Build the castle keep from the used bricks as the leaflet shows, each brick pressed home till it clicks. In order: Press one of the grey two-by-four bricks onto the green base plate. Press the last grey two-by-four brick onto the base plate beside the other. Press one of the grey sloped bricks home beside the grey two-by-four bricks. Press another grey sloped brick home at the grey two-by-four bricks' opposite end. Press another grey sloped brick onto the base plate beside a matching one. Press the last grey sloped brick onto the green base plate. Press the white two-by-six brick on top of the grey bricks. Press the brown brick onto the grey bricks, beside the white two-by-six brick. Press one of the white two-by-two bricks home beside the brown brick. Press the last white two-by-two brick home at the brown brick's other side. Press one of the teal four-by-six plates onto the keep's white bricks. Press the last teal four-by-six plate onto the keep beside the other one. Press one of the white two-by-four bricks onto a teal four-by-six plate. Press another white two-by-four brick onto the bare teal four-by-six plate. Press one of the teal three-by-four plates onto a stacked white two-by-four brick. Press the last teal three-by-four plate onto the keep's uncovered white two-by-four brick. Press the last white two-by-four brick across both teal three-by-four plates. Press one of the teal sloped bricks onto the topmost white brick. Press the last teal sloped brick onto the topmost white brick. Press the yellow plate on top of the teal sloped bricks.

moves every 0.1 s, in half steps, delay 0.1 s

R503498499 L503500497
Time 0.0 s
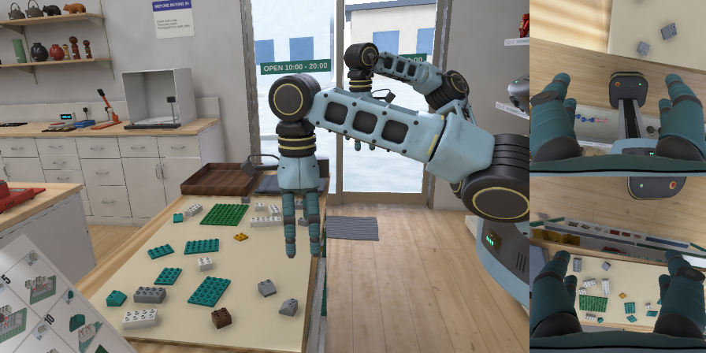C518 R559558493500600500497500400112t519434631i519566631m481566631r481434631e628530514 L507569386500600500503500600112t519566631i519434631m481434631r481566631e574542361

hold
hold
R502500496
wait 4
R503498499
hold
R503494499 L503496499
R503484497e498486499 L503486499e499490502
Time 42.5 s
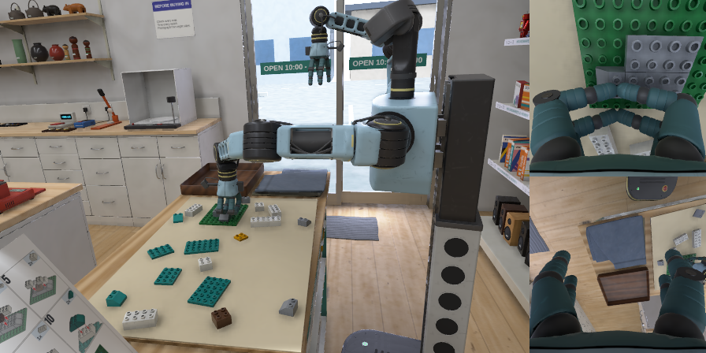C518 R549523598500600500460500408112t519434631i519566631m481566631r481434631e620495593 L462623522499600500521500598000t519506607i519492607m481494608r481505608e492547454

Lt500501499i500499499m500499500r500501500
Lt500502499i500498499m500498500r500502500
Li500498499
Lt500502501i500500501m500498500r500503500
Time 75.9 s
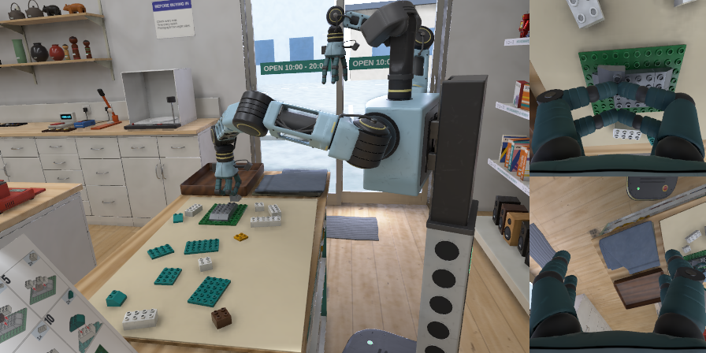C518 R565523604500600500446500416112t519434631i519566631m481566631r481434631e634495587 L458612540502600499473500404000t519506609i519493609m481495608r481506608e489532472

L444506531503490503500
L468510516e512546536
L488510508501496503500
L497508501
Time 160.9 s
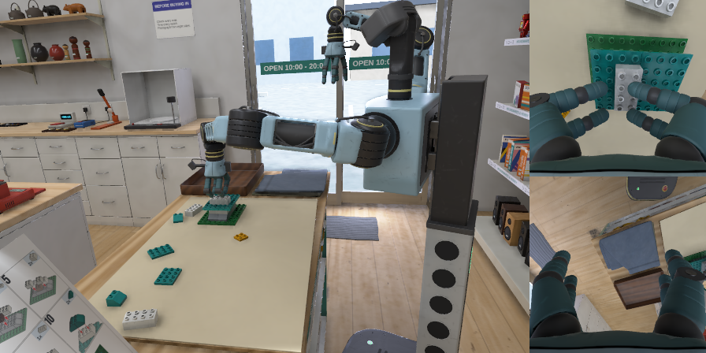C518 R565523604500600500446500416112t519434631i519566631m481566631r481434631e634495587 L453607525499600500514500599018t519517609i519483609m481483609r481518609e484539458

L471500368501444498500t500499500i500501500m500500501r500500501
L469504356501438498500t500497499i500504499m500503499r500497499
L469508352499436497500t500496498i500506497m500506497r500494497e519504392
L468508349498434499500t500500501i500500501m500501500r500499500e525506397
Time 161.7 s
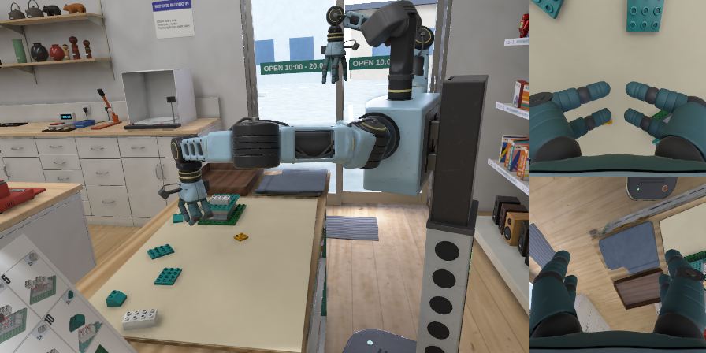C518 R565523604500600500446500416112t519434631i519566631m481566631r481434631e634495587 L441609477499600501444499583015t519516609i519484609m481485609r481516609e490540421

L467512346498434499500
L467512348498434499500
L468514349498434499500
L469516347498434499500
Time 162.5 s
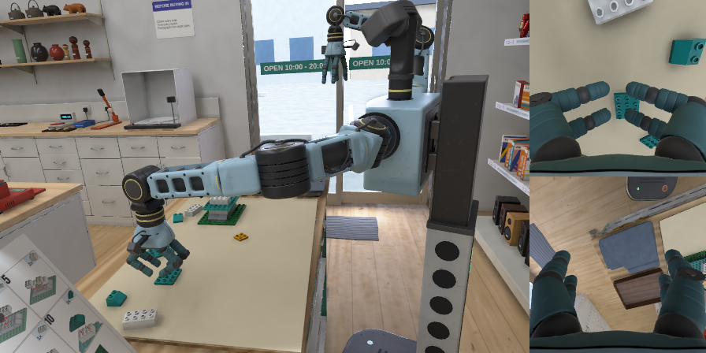C518 R565523603500600500446500416112t519434631i519566631m481566631r481434631e634495587 L430614424500600501401500517016t519516609i519484609m481484609r481516609e502548402

L479516398497456501500
L486514425497468501500
L491508456
L496502480499492502500
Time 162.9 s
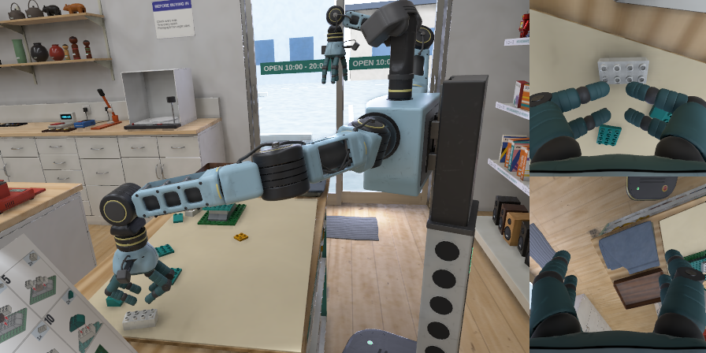C518 R564523603500600500446500416112t519434631i519566631m481566631r481434631e634495587 L426617407501600501400501492016t519516609i519484609m481484609r481516609e501549403

hold
L503498499
hold
L502500501
L498508504
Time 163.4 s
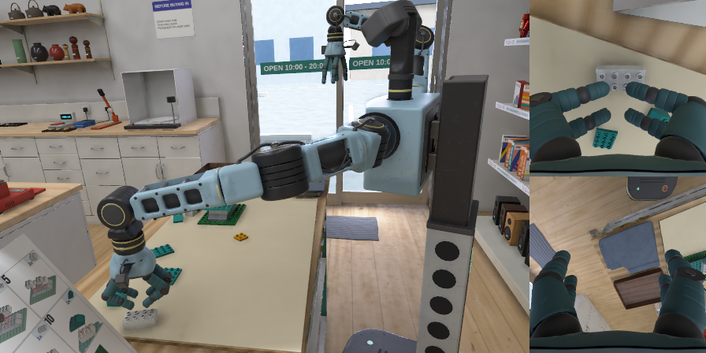C518 R564523603500600500446500416112t519434631i519566631m481566631r481434631e634495587 L425618405500600500401500490016t519516609i519484609m481484609r481516609e501549404

L496518509
L496524509
L496524509
L500520504
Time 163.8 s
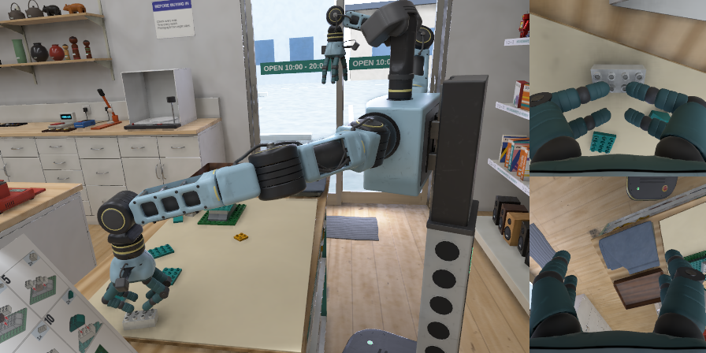C518 R564523603500600500446500416112t519434631i519566631m481566631r481434631e634495587 L424621406500600500401500490016t519516609i519484609m481484609r481516609e500549405

L501514503
hold
hold
hold
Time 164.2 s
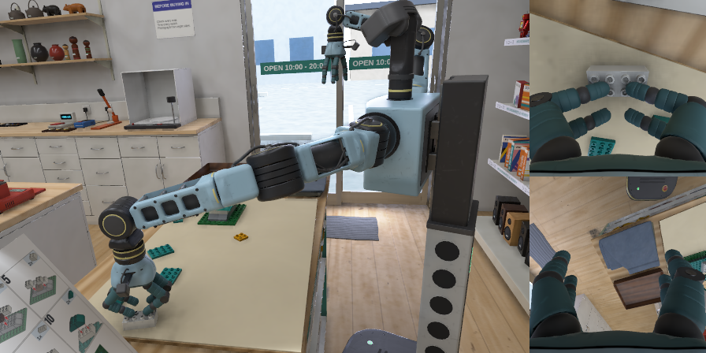C518 R565523603500600500446500416112t519434631i519566631m481566631r481434631e634495587 L424624407500600500401500490016t519516609i519484609m481484609r481516609e499550406

Lt500495500i500505500m500505500r500495500
hold
Lt500495500
Lt500499499i500502498m500500499r500500499
Lt500497497i500505496m500502498r500498498
Lt500495496i500509494m500505496r500495496
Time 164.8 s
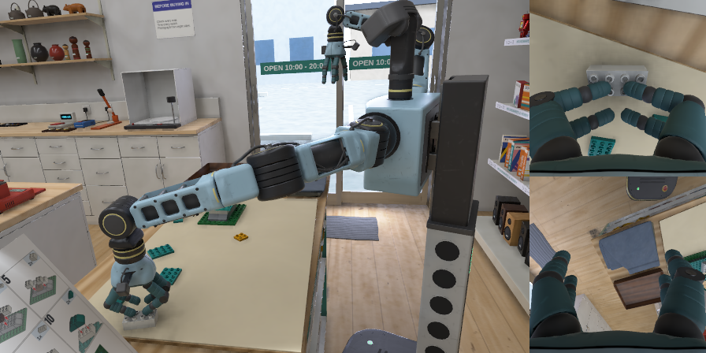C518 R565523603500600500446500416112t519434631i519566631m481566631r481434631e634495587 L424623407500600500401500490012t519513610i519485610m481489609r481512609e499550406

Lt500495496i500509494m500506496
Lt500494496i500510494r500495497
Lt500496497i500507496m500501500r500499500
Lt500497498i500505497m500497502r500503502
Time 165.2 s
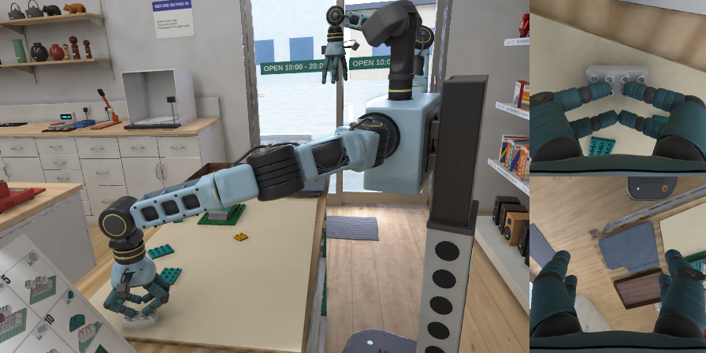C518 R564523603500600500446500416112t519434631i519566631m481566631r481434631e634495587 L424623407500600500401500490012t519514609i519485609m481491606r481509607e499550406

Lr500503502
hold
L503494499
L503484499
L506476511
L510472531
L516472560500504500500
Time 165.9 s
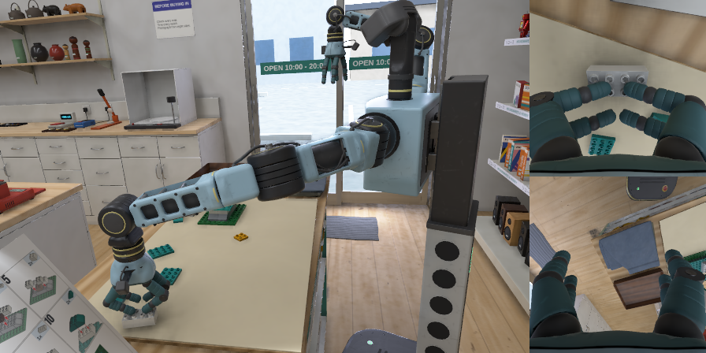C518 R564523603500600500446500416112t519434631i519566631m481566631r481434631e634495587 L424622407500600500401500490012t519514609i519485609m481490607r481510607e499550406

L524470591500506500500
L530472617498508499500
L533472634500508500500t500496498i500506497m500501500r500499500
L537472645500508500500i500507496m500502499r500498499e487484518
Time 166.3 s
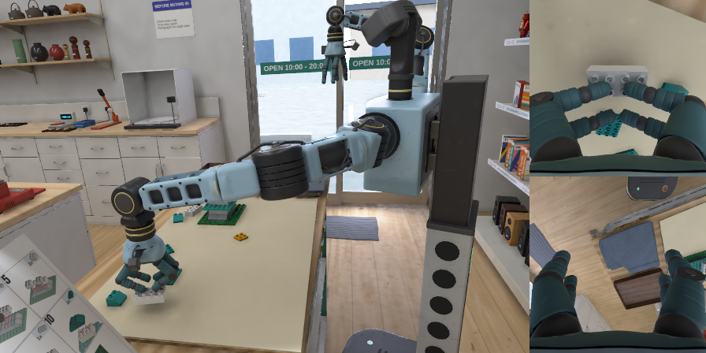C518 R564523603500600500446500416112t519434631i519566631m481566631r481434631e634495587 L427617421500600500400500493012t519514609i519485609m481490607r481510607e501549403

L538472647500510500500t500495497i500508495m500503498r500497498
L540472648501510498500i500509495m500503498r500497498
L538474647501510498500t500494496i500510494m500503498r500497498
L537474649501510498500
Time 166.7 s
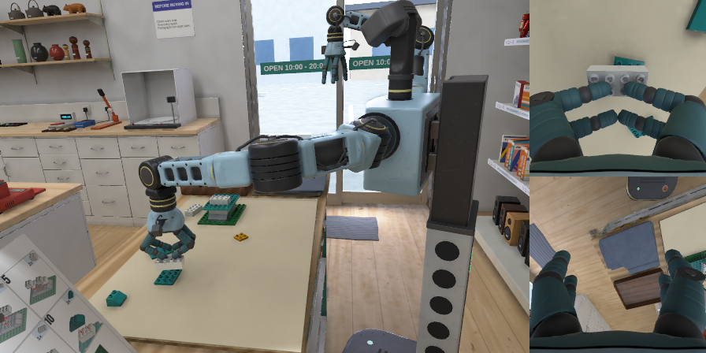C518 R564523603500600500446500416112t519434631i519566631m481566631r481434631e634495587 L433612446499600499400499498012t519513609i519485609m481493605r481508606e498546407

L537476649501510498500
L539476650503508499500e461472575
L539478650503508499500
L537480649502510501500
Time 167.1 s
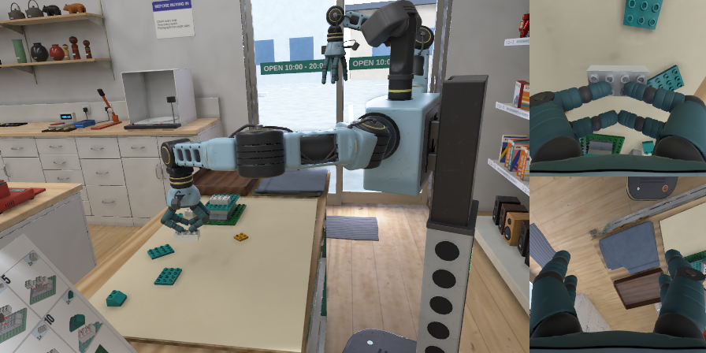C518 R564523604500600500446500416112t519434631i519566631m481566631r481434631e634495587 L439608473500600499400500504012t519513609i519485609m481493605r481507605e491542418

L538482647500510500500
L538482647500510500500
L537480649502510501500
L537482649503510499500
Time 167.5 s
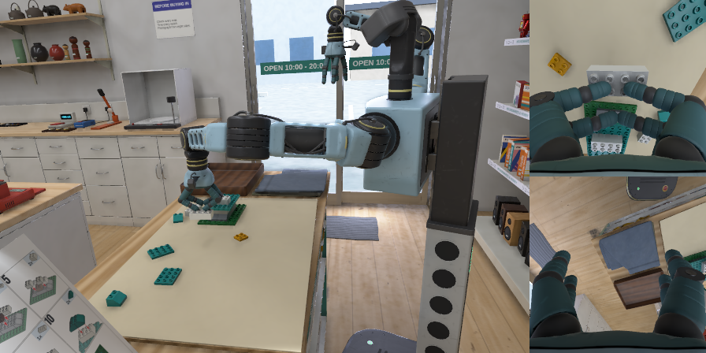C518 R565523604500600500446500416112t519434631i519566631m481566631r481434631e634495587 L445605499499600498400500510012t519513609i519486609m481493605r481507605e486539435

L538480647502510501500
L538484643502508501500
L534490632502508501500
L528498612502506501500
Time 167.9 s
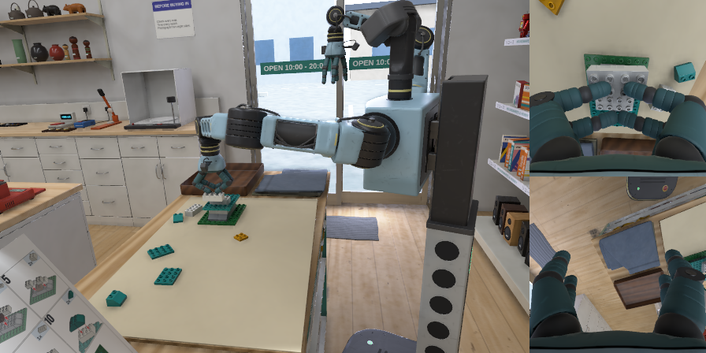C518 R565523604500600500446500416112t519434631i519566631m481566631r481434631e634495587 L452602525500600498401500515012t519513609i519486609m481493605r481507605e485538457

L522504585502506501500
L515508553
L508510526
L501510507t500495497i500508494m500500501r500501500
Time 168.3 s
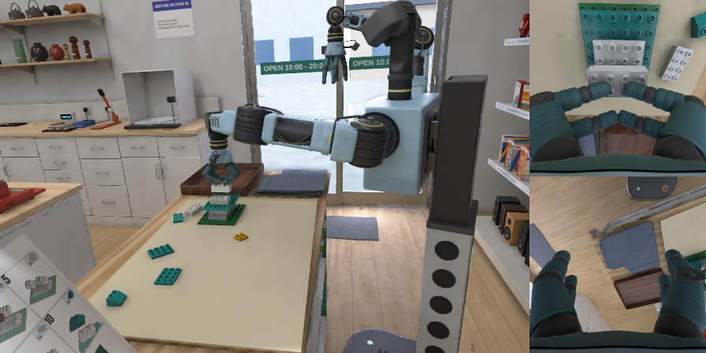C518 R565523604500600500446500416112t519434631i519566631m481566631r481434631e634495587 L456602542500600498402500519012t519513609i519486609m481493605r481507605e488540473

L501506498t500497498i500506496m500498501r500502501
Li500505497m500497502r500503502
hold
hold
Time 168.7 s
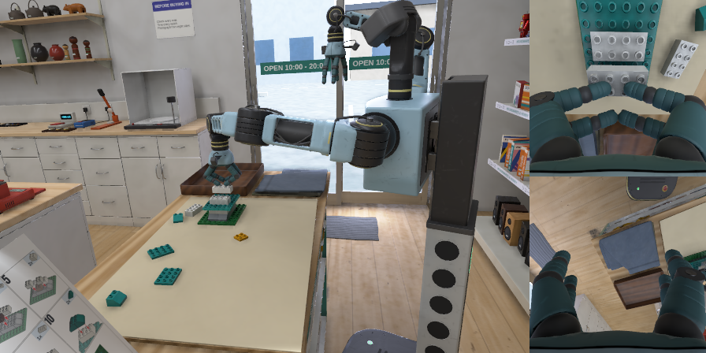C518 R565523604500600500446500416112t519434631i519566631m481566631r481434631e634495587 L456604543499600498402500519012t519514609i519485609m481492606r481509606e488541474

L499502497503500499500
L498508495503500497500
L498512495503500497500
L500514496
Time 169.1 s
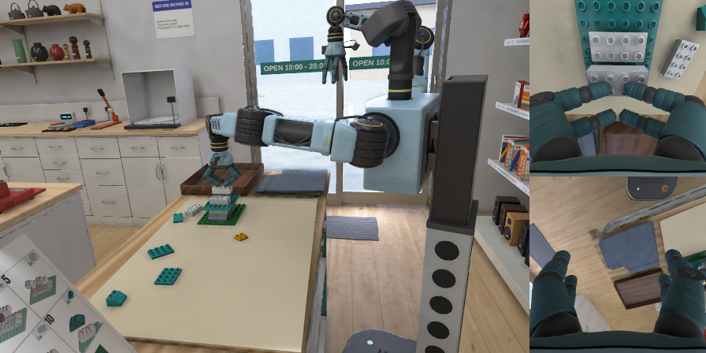C518 R565523604500600500446500416112t519434631i519566631m481566631r481434631e634495587 L456604543500600500402500519012t519514609i519485609m481491607r481510607e488541474

L502514496
L502516496
L502516496
L502514496
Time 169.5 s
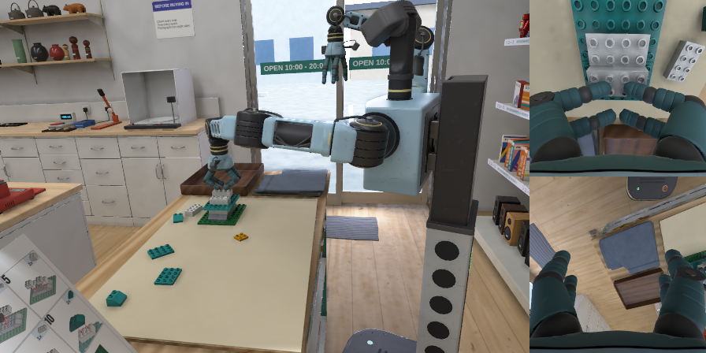C518 R565523604500600500446500416112t519434631i519566631m481566631r481434631e634495587 L456607542501600500402501519012t519514609i519485609m481491607r481510607e488543473

L502510496
L501506498
L501506498
L501506498502500501500e501498503
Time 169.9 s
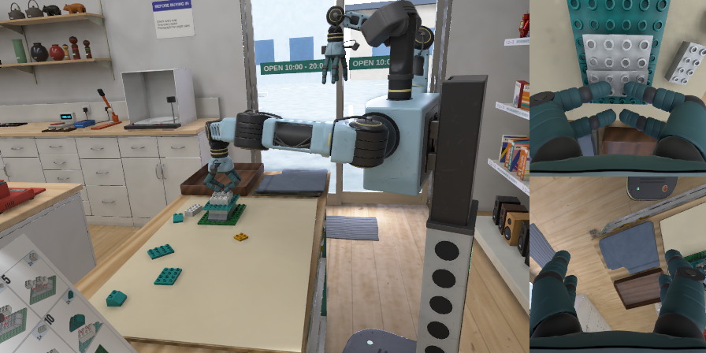C518 R565523604500600500446500416112t519434631i519566631m481566631r481434631e634495587 L456609542501600500402501519012t519514609i519485609m481491607r481510607e488544473

L503510497
L502514496
L502520496i500507496m500501499r500499499
L502526496500500500500t500496498i500507496m500502498r500498498
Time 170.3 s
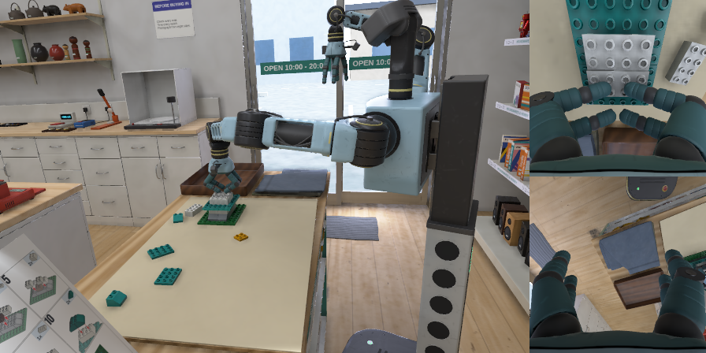C518 R565523604500600500446500416112t519434631i519566631m481566631r481434631e634495587 L456610542500600501402500519012t519514608i519486608m481491607r481510607e488543473

L502530496t500495499i500508496m500503498r500497498
L502532496t500494498r500497498
Lt500493498i500509496m500503498
L502526496m500502499r500498499
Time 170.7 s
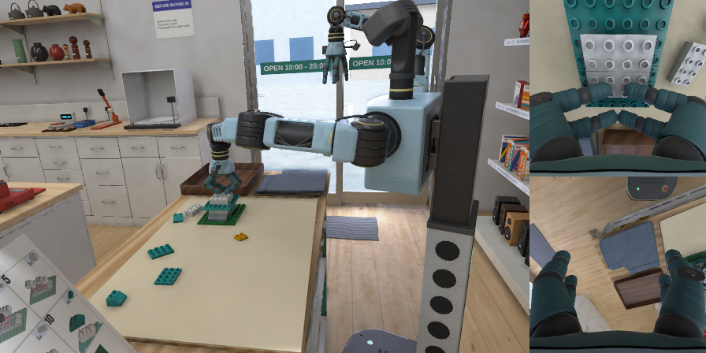C518 R565523604500600500446500416112t519434631i519566631m481566631r481434631e634495587 L456611542499600500402499519012t519514607i519486607m481493605r481507605e488544474

hold
hold
L502510496
L501496498t500495499i500507498
L501494498t500498500i500502499m500501500r500499500
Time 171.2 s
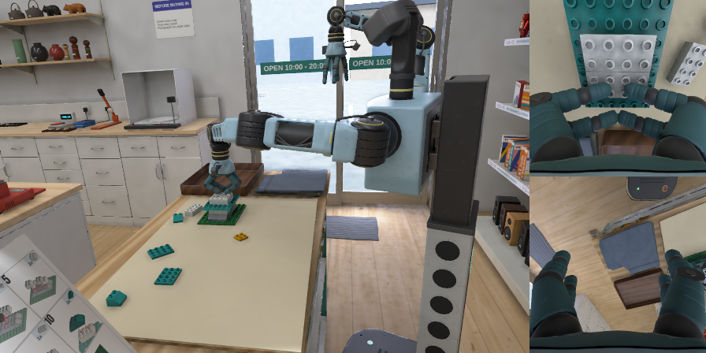C518 R565523604500600500446500416112t519434631i519566631m481566631r481434631e634495587 L456611542499600500402499519012t519514607i519486607m481493605r481507605e488544474

Lt500501499i500499499m500499500r500501500
Lt500502499i500499499m500498500r500502500
hold
Lt500500501m500494501r500505501
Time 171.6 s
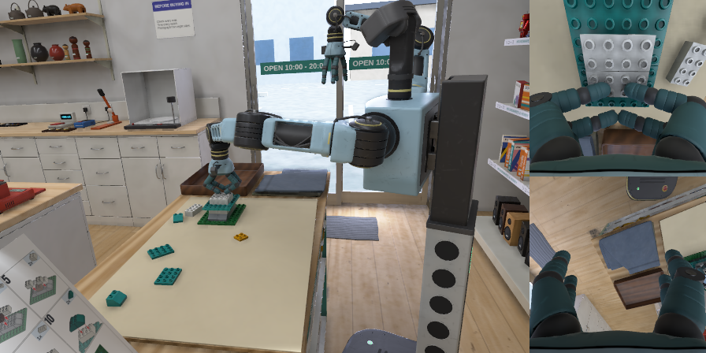C518 R565523604500600500446500416112t519434631i519566631m481566631r481434631e634495587 L456611542500600501402500519013t519514607i519485607m481493605r481508606e488543473

Lt500503501i500497501m500490502r500509502
L501496498t500504502m500491503r500509503
L501494498i500497501m500493502r500507502
L501488498i500498501
